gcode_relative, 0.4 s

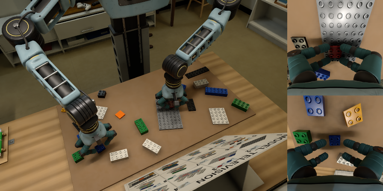R 504 -349 35, 0 0 -100, -23 97 0, 33, tips 19 -25 110, 19 25 109, -19 25 109, -19 -25 109. L 440 -15 22, -1 0 -100, -33 -94 0, 20, tips 19 17 109, 19 -18 110, -19 -18 109, -19 18 109. Base. Camera 879 -294 682, -62 22 -75, 39 92 -5

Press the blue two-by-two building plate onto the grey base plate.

T1 G91 G1 X-0.8 Y-0.9 Z-3.0 A0.0 B0.0 C0.0 S33.5
T2 G91 G1 X0.1 Y-0.3 Z-3.5 A0.1 B-0.4 C-0.5 S4.9
T2 M100 (index) 0.0 1.5 -0.5
T2 M100 (middle) 0.0 1.1 -0.9
T2 M100 (ring) 0.0 -1.5 -0.5
